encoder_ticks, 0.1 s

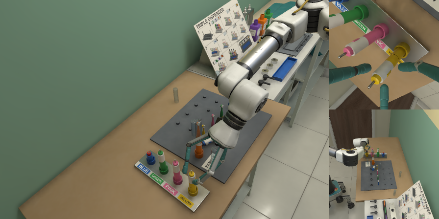R joints 103 64 -116 118 -105 35 81, 533 -120 957, 47 44 -77, -86 42 -28, 44, tips 0 -32 200, 30 17 199, -16 10 196. Torso joints 381. Base. Camera 452 269 1610, 25 -70 -67, -96 -24 -11
3218,2772,730,3393,855,2448,2975,44,0,-32,200,30,17,199,-16,10,196,381,0,0,2048

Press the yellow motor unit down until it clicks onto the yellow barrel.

3285,2644,711,3295,1024,2632,2850,48,0,-31,200,27,16,199,-25,15,199,379,0,0,2048
